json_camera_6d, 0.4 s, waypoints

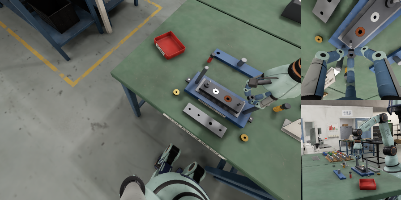R 358 -9 444, 0 36 93, 43 -84 33, 16, tips 0 -15 146, 15 9 146, -14 8 145. Base. Camera 534, 0 -36 -93
{"arm": {"position": [0.358, -0.009, 0.444], "rotation": [-0.903, -0.401, 0.156, 0.430, -0.841, 0.327], "gripper": 0.016, "thumb": [0.000, -0.015, 0.146], "index": [0.015, 0.009, 0.146], "middle": [-0.014, 0.008, 0.145]}, "base": [0.000, 0.000, 0.000]}

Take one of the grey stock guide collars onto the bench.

{"arm": {"position": [0.420, -0.036, 0.421], "rotation": [-0.903, -0.401, 0.156, 0.430, -0.841, 0.329], "gripper": 0.001, "thumb": [0.000, -0.010, 0.143], "index": [0.006, 0.004, 0.142], "middle": [-0.006, 0.004, 0.142]}, "base": [0.000, 0.000, 0.000]}
